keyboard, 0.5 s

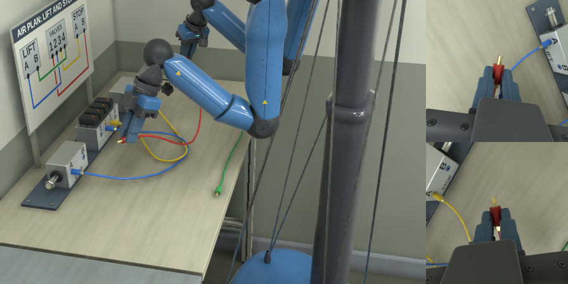R -92 726 1850, -26 91 32, 85 6 53, 14. L -214 726 1298, -36 92 -17, -63 -11 77, 14. Base. Camera 925, 0 50 87, 100 0 0

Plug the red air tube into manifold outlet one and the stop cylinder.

R> a28 r14 w8 i2 q18 l1 x14 L> a4 r14 w109 k1 e20 j1 x14
